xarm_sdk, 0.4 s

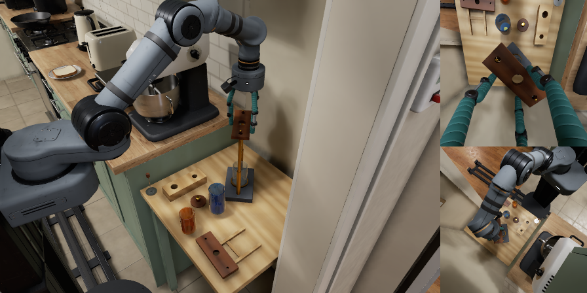R 648 33 306, -1 -1 -100, -83 56 0, 81. Base. Camera 184 -699 890, 35 70 -62, 89 -46 -1
arm.set_servo_cartesian([648.1, 32.9, 306.3, 179.8, -0.8, -124.2])
arm.set_gripper_position(537)
base.move(0.0, 0.0, 0.0)

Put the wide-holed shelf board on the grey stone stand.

arm.set_servo_cartesian([648.1, 32.9, 296.8, 179.8, -0.8, -124.2])
arm.set_gripper_position(486)
base.move(0.0, 0.2, 0.0)
